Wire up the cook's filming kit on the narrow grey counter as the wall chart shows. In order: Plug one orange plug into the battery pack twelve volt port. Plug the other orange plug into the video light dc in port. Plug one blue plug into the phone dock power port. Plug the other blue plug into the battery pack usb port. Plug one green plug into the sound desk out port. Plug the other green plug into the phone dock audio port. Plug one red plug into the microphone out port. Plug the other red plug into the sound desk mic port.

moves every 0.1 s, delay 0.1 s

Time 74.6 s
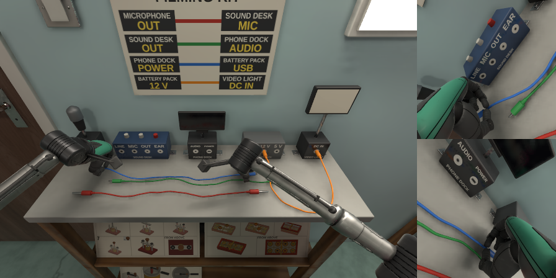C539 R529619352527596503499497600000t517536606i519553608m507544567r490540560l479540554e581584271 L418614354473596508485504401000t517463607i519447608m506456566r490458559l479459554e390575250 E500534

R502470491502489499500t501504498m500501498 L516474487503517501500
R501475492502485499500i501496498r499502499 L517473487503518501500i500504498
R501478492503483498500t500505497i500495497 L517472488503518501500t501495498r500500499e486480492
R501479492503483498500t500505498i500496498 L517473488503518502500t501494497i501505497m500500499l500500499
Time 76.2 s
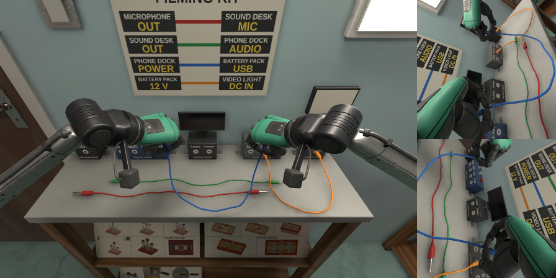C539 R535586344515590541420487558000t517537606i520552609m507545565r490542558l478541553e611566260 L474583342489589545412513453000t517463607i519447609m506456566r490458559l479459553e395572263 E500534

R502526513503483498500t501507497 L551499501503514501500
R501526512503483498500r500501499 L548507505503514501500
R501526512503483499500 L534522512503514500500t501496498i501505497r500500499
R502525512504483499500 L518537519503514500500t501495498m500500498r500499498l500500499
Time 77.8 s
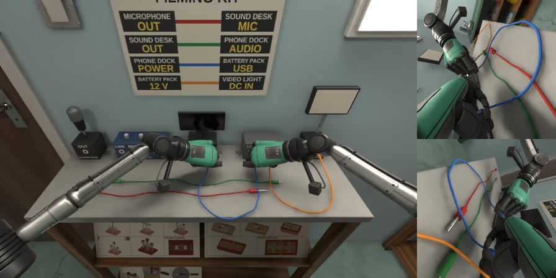C539 R536616359487583554401489492000t517537606i519552609m507544566r490542558l479541553e604571264 L501616359514583553401511509000t517462606i519447609m506456564r490458557l478459552e416579275 E500534

R499503504500501501500 L501502502500494499500
R498506507500503501500 L502504503500490499500
R498508509500504501500 L502506504499487499500
R497508509500505502500 L502506505499486498500
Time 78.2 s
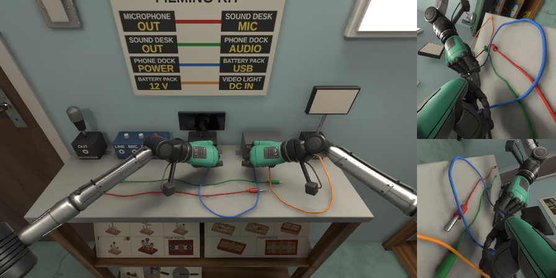C539 R535617361487583554401489494000t517537606i519552609m507544566r490542558l479541553e603572265 L502617360511583554401512501000t517462606i519447609m506456566r490458559l479460553e417580274 E500534

R497507508500504502500 L502505505500488498500
R498506505500503501500 L502503503500491499500m500500501r500501501
R499503503
L500500501
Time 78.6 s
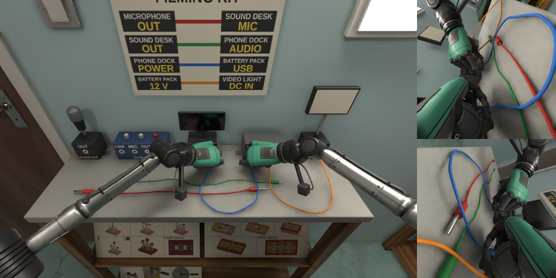C539 R534621364489583554401486501000t517537606i519552609m507544566r490542558l479541553e600574266 L502619362503584554402514483000t517462606i519447609m506456566r490458559l479460554e419583273 E500534

L500500501501499500500
Rt501504499m500500501r500500501l500500501
L500500500500500500500
hold
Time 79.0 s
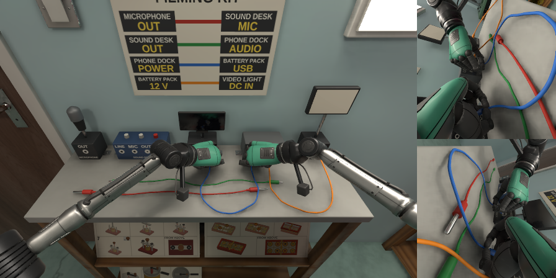C539 R534621364489583554401486501000t517537606i519552609m507544566r490542559l478541553e600574266 L502619362503584555403514482000t517462606i519447609m506456567r490459560l479460554e420583273 E500534

hold
hold
hold
L499500500
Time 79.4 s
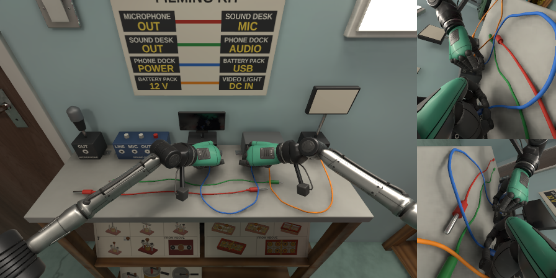C539 R534621364489583554401487501000t517537606i519552609m507544567r490542559l478541554e600574266 L502619362503584555403514483000t517462606i519447609m506456567r490459560l479460554e419583273 E500534

hold
hold
hold
R500499501 L500500501
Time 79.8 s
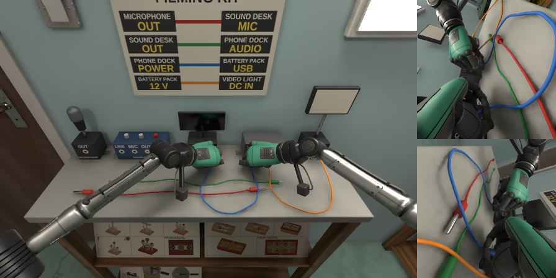C539 R534621364489583554401487501000t517537606i519552609m507544567r490542559l478541554e600574266 L502619362503584555403514483000t517462606i519447609m506456567r490459560l479460554e419583273 E500534

R500499503 L500499503
R500499504 L500499504
R500499504 L500499504
R500496502t501505498i501495497r500500499 L500496502
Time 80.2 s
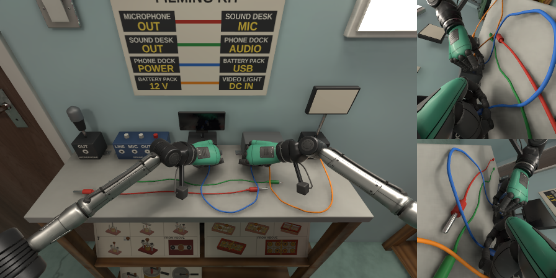C539 R534620365489583554401486501000t518537607i519552609m507544567r490542559l478541554e600574267 L502619363503584554403514483000t517462606i519447609m506456567r490459560l479460554e420583273 E500534

R500493500t500506498m500500499l500500499 L500493500
R501492499t500506497i501494496m500501498r500501498l500500498 L500491499
R501492499t500507497i501493496m500500497r500501498l500501498 L499491500t500495498i500505497r499499499
R501491499t500508496m500501498r500501498 L499492501i501506496m500500499r499499498l500499499
